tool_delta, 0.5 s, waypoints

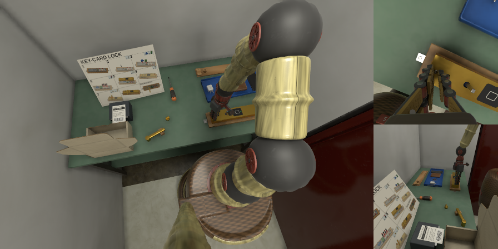R 168 865 420, -1 100 0, 78 1 63, 8. Base. Camera 939, 0 92 39, 100 0 0

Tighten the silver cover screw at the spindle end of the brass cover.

R502496501499500591499 B500500500
